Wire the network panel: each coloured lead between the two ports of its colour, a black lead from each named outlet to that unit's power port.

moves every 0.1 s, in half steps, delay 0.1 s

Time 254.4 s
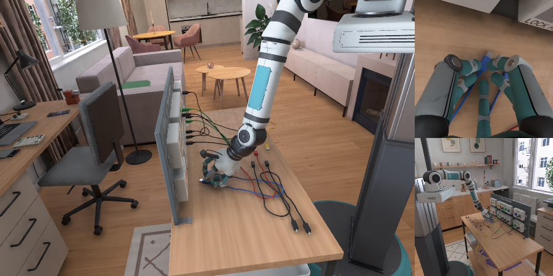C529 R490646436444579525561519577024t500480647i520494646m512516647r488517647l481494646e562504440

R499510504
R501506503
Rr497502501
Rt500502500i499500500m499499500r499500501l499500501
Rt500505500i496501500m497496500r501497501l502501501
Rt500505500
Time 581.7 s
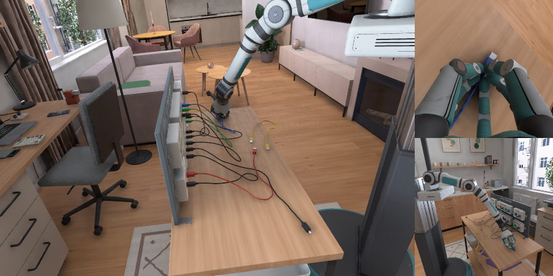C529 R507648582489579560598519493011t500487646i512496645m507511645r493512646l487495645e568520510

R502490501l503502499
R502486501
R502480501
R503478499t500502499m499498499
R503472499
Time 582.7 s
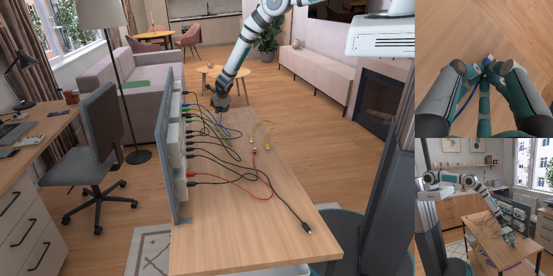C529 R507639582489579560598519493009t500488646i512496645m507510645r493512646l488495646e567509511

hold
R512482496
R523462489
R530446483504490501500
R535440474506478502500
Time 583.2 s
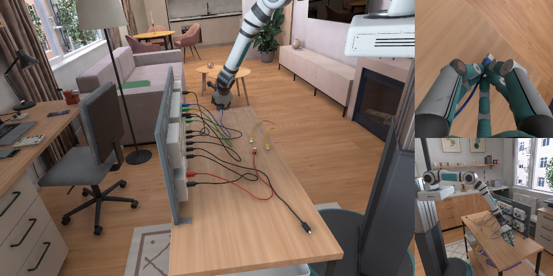C529 R510633580488579561598519494009t500488646i512496645m507510645r493512646l488495646e566503512

R533442467506470502500
R531446462506468502500
R527448461506466500500
R523450460508464501500
R520454456508464503500
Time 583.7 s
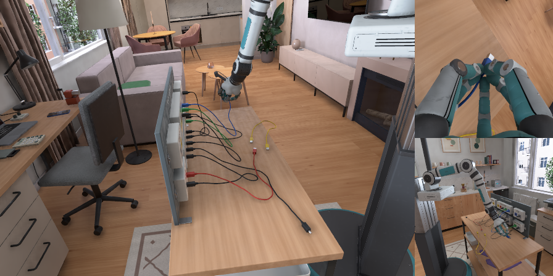C529 R517617571469575559595520524009t500488646i512496645m507510645r493512646l488495646e569480512

R516458455508464503500
R509462457508464503500
R507466458508462503500
R502468460508462503500
R499470461508464503500
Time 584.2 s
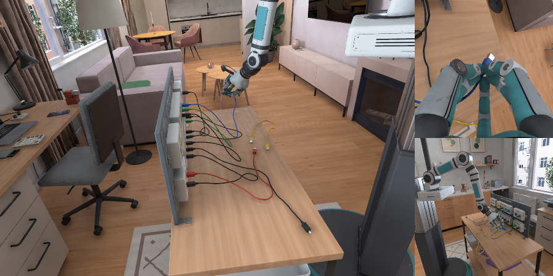C529 R519606558448570550580519556009t500488646i512496645m507510645r493512646l488495646e574466511

R495474462508464503500
R492476463508464503500
R487478465508462503500
R482480468508462503500
R477484468508464503500
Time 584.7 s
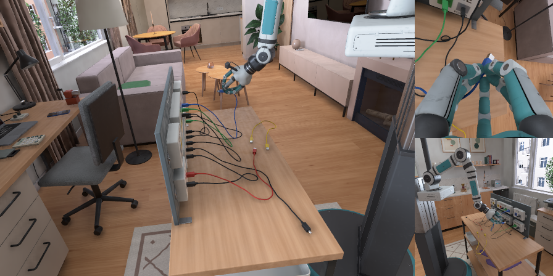C529 R516599547432565534556515582009t500488646i512496645m507510645r493512646l488495646e578461512

R473488469508464503500
R465490472508462503500
R460490475506462502500
R452494478506464502500
R444496480508464503500
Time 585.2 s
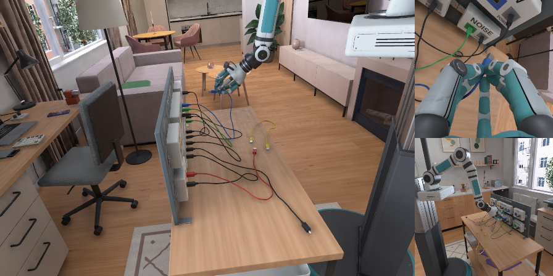C529 R505595539423562513524510597009t500488646i512496645m507510645r493512646l488495646e578460512

R430500481505474504500
R419502483501488503500
R423504485
R433502491
R451502495
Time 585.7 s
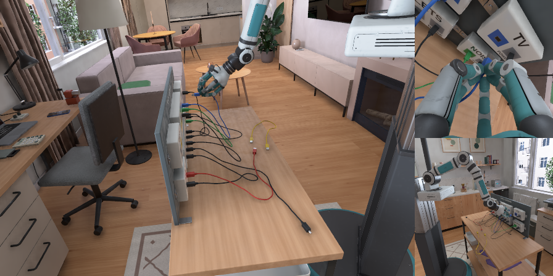C529 R485596534421561503509507599009t500488646i512496645m507510645r493512646l488495646e573466509

R463502497
R479502499
hold
hold
R504500501
hold
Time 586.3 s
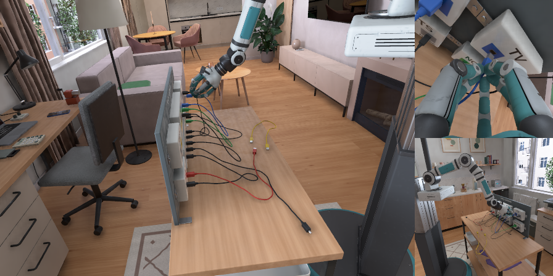C529 R478596534421561503509507599009t500488646i512496645m507510645r493512646l488495646e570469507

hold
hold
hold
R498502499
R492502499
R492502499
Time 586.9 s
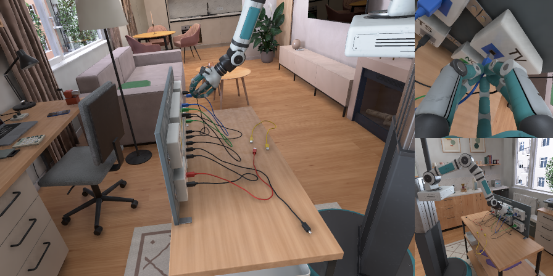C529 R477596534421561503509507599009t500488646i512496645m507510645r493512646l488495646e570470507

R494500500
hold
R500500500
hold
hold
R497502501
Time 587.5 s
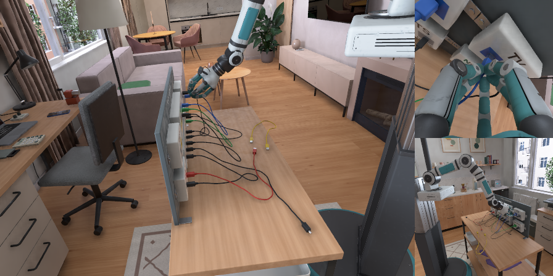C529 R475596533421561503509507599009t500488646i512496645m507510645r493512646l488495646e569470506

R496502501499500502500
R496498501493500508500
R497496503486500516500
R498498506482502521500
R501498504482502521500
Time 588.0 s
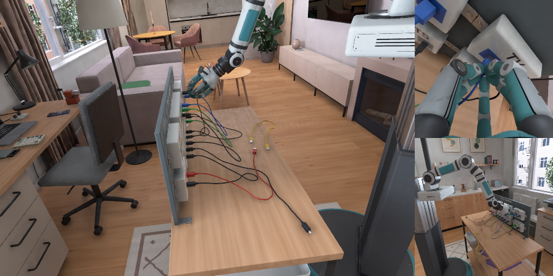C529 R475596533418558501509511599009t500488646i512496645m507510645r493511646l487495646e569473508

R501498503482500521500
R501498503484500520500
R496500501491502514500
R491500501
R489500500
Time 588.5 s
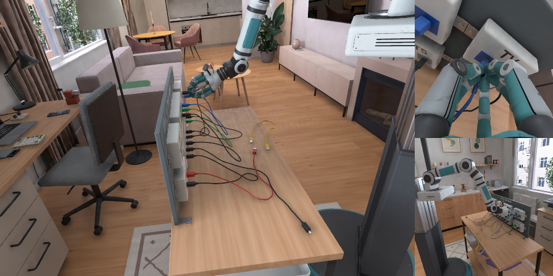C529 R474595534410542494507528596009t500488646i512496645m507510645r493512646l487495646e570479512

R487498500
R488498498
R484496498
R481496499
R479496499
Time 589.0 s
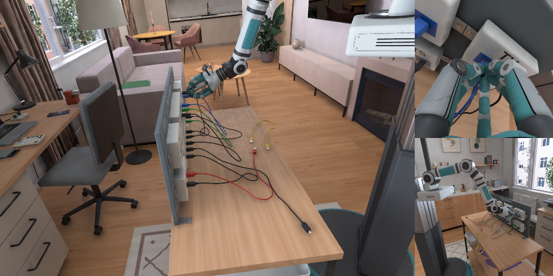C529 R473595534409542494507528596009t500488645i512496645m507510645r493512646l487495646e569480512

R477496498
R475496497
hold
Rr501497499
hold
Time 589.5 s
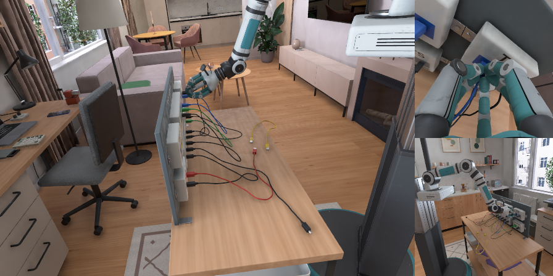C529 R472595534409542494507528596009t500488645i512496645m507509645r493511645l487495645e569480512

hold
hold
hold
hold
R488498498
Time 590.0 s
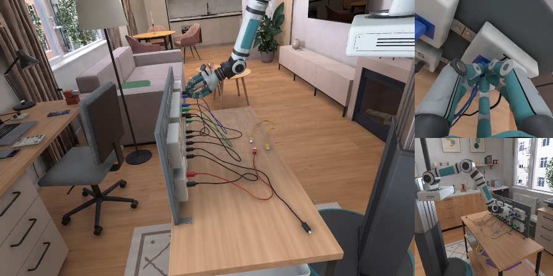C529 R472595534410542494507528596009t500488645i512496645m507509645r493511645l487495646e569480512

R492498499
R496500499
R500500500
R504500499
R507500498m499499500
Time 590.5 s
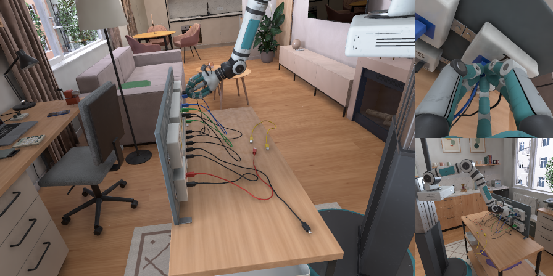C529 R472595534409541494507528596009t500488645i512496645m507509645r493511646l487495646e569480512

R509498499t500499500i501500500m500501500r499499499l500501499
R511494500t500495500i505499501m503504501r497502500l496500500
R508492501t500492501i507498502m505507502r495505501l493498501
R508492501
R510486502i504498501
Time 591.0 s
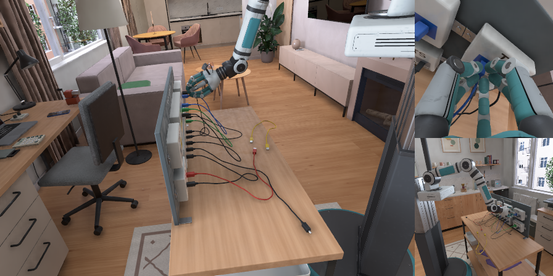C529 R473594534409541495507528596016t500484646i515495646m509513646r491513646l485495645e570479512

R516480502
R529474502
R542470502i501500500
R552472504
R557476506
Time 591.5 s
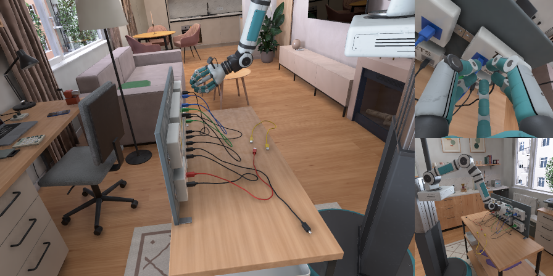C529 R481587535409541495507528596025t500480646i519493647m512517647r488516647l481494646e573471513

R554482505
R544488503
R525494503
hold
hold
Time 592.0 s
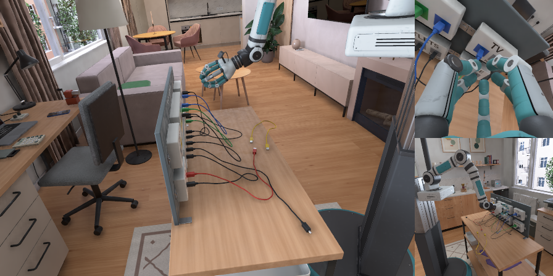C529 R491583536409541495507528596025t500480646i519494647m512517647r488516647l481494646e578464515

R520490492496508499500
R539480480494518498500
R548488462493532495500
R550504446490546492500
R549520437487550489500
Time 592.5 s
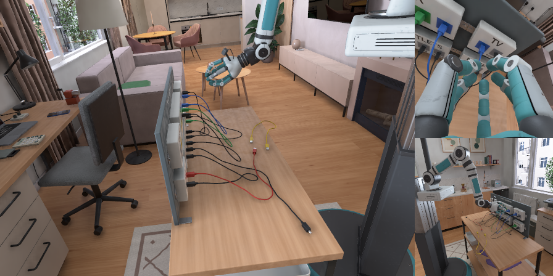C529 R499581530410544509525532591025t500480646i520494647m512517647r488516647l481494646e579458511

R546530432487550489500
R545538429489552490500
R544542427489552490500
R544548425489550490500
R543552424489550490500
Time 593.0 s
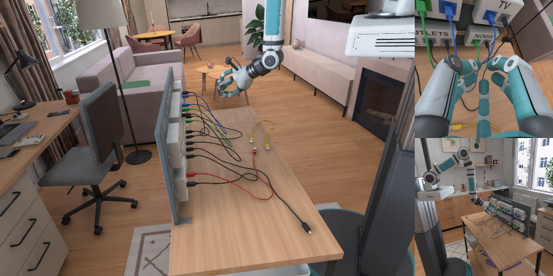C529 R511590512428555542566537565025t500480646i520494647m512517647r488517647l481494646e568455486

R540554425489552490500
R538554424489550490500
R536558424488550491500
R536560426488550491500
R535562428487550489500
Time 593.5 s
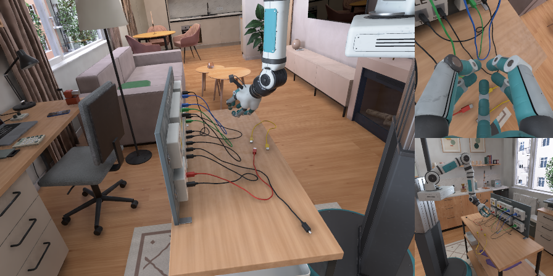C529 R522605492458565563591535524025t500480646i520494647m512517647r488517647l481494646e561463457

R536564430487550489500
R535568432487552489500
R532572435487552489500
R528574442486552491500
R524574451488548491500
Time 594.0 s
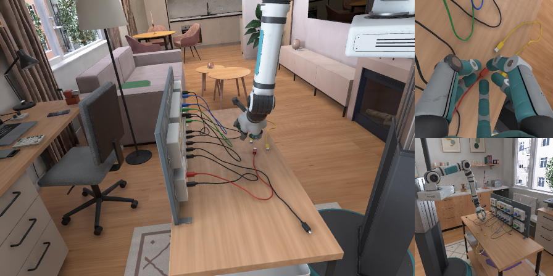C529 R532624473497575566594526476025t500480646i520494647m512517647r488517647l481494646e559477441

R519568466490538492500
R513560481493522495500
R509540493
R507518498
hold
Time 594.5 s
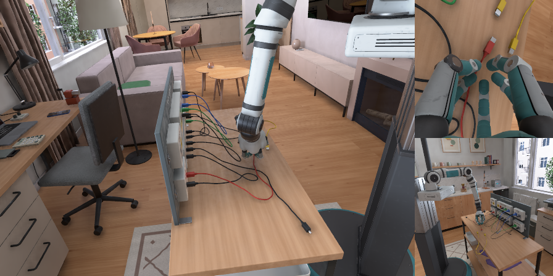C529 R535638466515579560586519453025t500480646i520494647m512517647r488517647l481494646e557493438

hold
R504506518
R509514533
R513522541498498499500
R512526543
